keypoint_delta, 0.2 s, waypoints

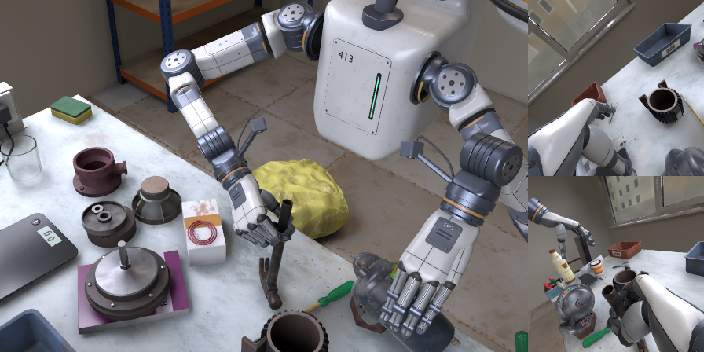R 83 719 689, 78 60 -18, -16 -9 -98, 0, tips 21 40 109, 19 49 108, 6 44 65, -10 41 63, -21 40 57. L 239 628 495, 0 100 0, 64 0 76, 96, tips 15 12 123, 21 -106 124, 4 -106 125, -13 -107 122, -28 -104 102. Camera 874, 3 64 76, 100 -5 0

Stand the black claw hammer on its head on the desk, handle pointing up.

R488505496505490491502492492t497502498i500501500m500500502r500500498l501501498 L500500500
